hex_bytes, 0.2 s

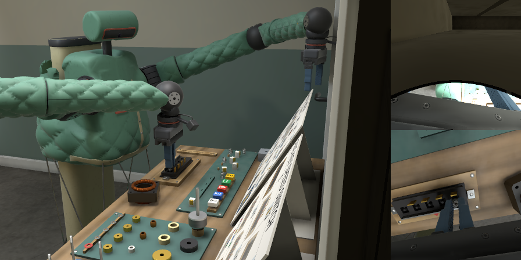R -83 443 1138, 0 100 0, -33 0 -95, 11. L 396 245 1341, 0 100 0, -53 0 -85, 110. Camera 491, 0 29 96, 100 1 0

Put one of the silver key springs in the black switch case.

7F88028088008007FEEC97FC7FC7FD8008007FE000
